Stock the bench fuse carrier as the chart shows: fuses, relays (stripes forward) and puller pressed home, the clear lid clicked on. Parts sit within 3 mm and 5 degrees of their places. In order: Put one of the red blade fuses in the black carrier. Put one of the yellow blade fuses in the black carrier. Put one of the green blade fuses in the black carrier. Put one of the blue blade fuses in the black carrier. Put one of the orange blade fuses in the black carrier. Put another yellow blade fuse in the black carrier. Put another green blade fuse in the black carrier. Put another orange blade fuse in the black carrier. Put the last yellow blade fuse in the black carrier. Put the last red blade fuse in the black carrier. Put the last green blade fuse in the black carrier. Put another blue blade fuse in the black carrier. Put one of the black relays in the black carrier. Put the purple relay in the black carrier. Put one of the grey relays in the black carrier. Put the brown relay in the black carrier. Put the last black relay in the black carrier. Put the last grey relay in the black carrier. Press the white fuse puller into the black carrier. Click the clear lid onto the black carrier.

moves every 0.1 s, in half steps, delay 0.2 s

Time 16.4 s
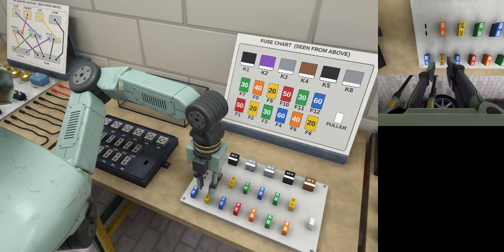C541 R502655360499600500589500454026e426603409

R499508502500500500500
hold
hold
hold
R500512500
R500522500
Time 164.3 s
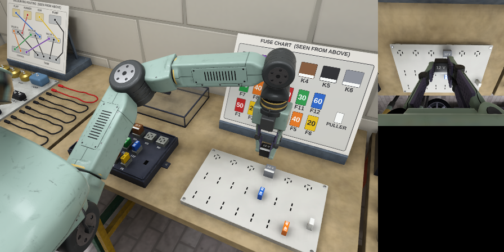C541 R540643384501600501589499455027e456599401

R395500544
R398502543
R397502545
R394500546
R395500544e401522499
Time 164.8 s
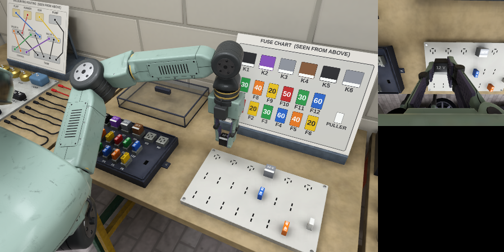C541 R516643394501600501589500455027e428600407

R395502544
R398502543
R397500545
R395500544e404508467
R397504545e407496457
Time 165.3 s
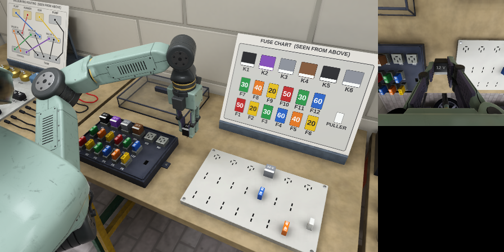C541 R486643407500600500589500455027e401605406

R400510542e414504457
R411518539e426510460
R427528531e440498459
R450534521e458496468
R474534511e476506485
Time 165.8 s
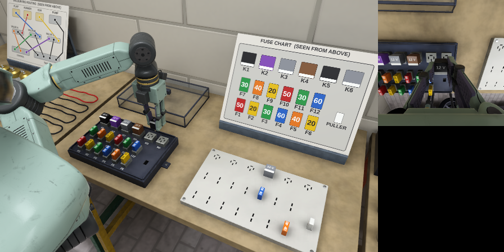C541 R461645418500600500589500455027e378608397

R491528504
R499516502
R500506500
R500502500
hold
